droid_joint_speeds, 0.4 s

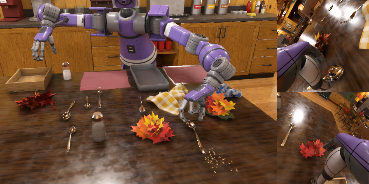R joints 131 79 -79 123 74 -77 46, 497 -298 950, 0 0 -100, 100 0 0, 96, tips 15 -12 123, 21 106 124, 4 106 125, -13 107 122. L joints 106 51 -66 37 118 -66 -92, 660 435 799, 29 4 -96, -48 87 -12, 55, tips 15 -12 124, 24 -82 125, 6 -83 125, -10 -40 66. Torso joints 293. Base. Camera 1397 418 1258, -87 -24 -44, -26 97 0

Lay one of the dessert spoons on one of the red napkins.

[0.00, 0.00, 0.00, 0.00, 0.00, 0.00, 0.00, 0.00, 0.000, 0.000, 0.000, 0.000, 0.000, 0.000, 0.000, 0.000, 0.000, 0.000, 0.000, 0.000, -0.03, 0.02, -0.06, -0.01, 0.16, -0.01, -0.07, 0.42, 0.000, 0.000, 0.000, 0.000, 0.000, 0.000, 0.000, 0.000, 0.000, 0.000, 0.000, 0.000, -0.001, 0.000, 0.000, 0.000]
